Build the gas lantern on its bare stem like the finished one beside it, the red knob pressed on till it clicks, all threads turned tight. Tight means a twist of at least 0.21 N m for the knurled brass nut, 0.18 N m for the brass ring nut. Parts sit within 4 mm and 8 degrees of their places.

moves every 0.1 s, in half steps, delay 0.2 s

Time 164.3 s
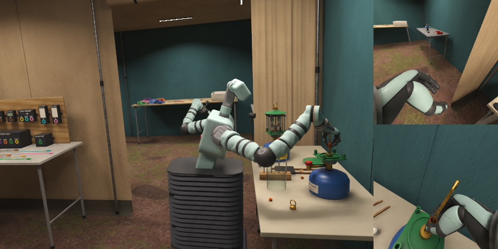C510 R662594586507592538598500481013t512524605i517549605m503551605e578597559 L547600841560574469476481405030t513482604i518439605m503440605e489604777

R497508500
R497508500
R498506501
R498506501
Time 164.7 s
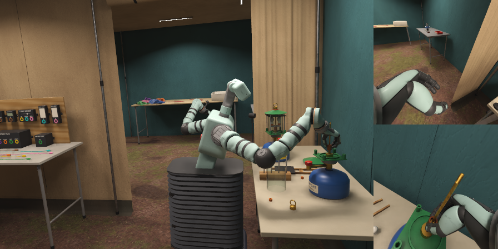C510 R662597586507592538598500481013t512524605i517549605m503551605e577599559 L547600841560574469476481405030t513482604i518439605m503440605e489604777

R497508500
R497508500
R498508501
R498506501
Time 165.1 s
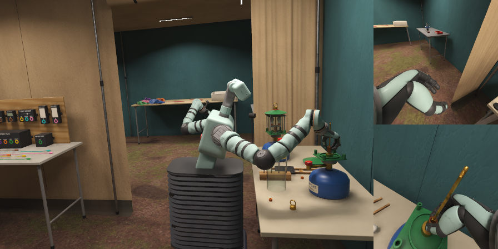C510 R662599586507592538598500481013t512524605i517549605m503551605e576600559 L547600841560574469476481405030t513482604i518439605m503440605e489604777

R497502500
R497500500t501511497i500493498m500498500
hold
hold
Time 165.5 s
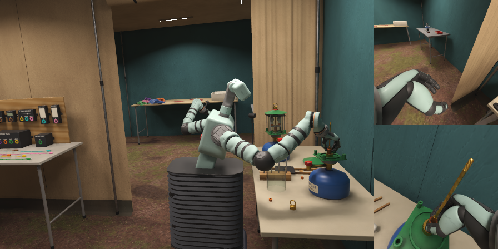C510 R662601586507592538598500481013t512524605i517549605m503551605e576601559 L547600841560574469476481405030t513482604i518439605m503440605e489604777

Rt500505499i500496499m500499500
R499496498t500499500i500500499
Ri500501499m500501499
R497496495t500498500i500502500m500502500
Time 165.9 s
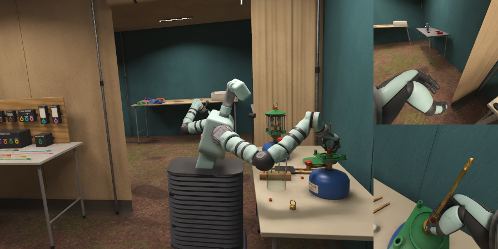C510 R662601586507592538598500481014t512524605i517550605m503551606e576601559 L547600841560574469476481405030t513482604i518439605m503440605e489604777

R495488482t500498500i500502500m500503500
R492478467t500497500i499502500m500503500e498494497
R484464453497496500500t500495500i500507500m500506500e495484493
R477452443494494499500t500497500e492470491
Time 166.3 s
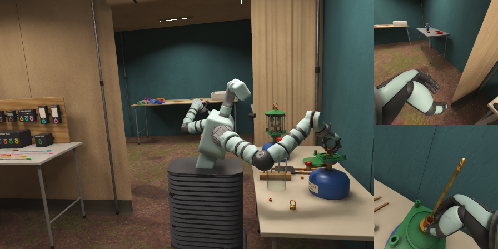C510 R662599582507592538598500481019t513521605i517552605m503554605e575600558 L547600841560574469476481405030t513482604i518439605m503440605e489604777

R468434444494492499500t500499500m500504500e488458489
R459422451493490500500e488448489
R455418456493488500500e489446491
R453416457493488500500e491444494
